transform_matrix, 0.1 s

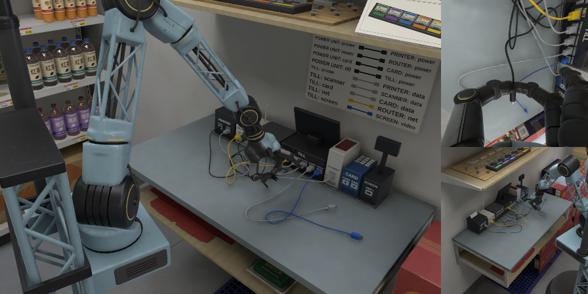R 632 34 111, 38 -10 -92, 92 -3 39, 0, tips 0 -13 158, 30 97 175, 0 7 161, -30 97 175. Base. Camera -126 -818 851, 47 73 -49, 85 -53 2
matrix: 0.068 0.921 0.385 0.632 0.995 -0.033 -0.097 0.034 -0.077 0.389 -0.918 0.111; gripper: 0.000; thumb: 0.000 -0.013 0.158; index: 0.030 0.097 0.175; middle: 0.000 0.007 0.161; ring: -0.030 0.097 0.175
base: 0.000 0.000 0.000

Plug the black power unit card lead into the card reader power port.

matrix: -0.071 0.914 0.399 0.646 0.995 0.093 -0.036 0.027 -0.070 0.395 -0.916 0.112; thumb: 0.000 0.006 0.145; index: 0.030 0.095 0.176; middle: 0.000 -0.022 0.138; ring: -0.030 0.095 0.175
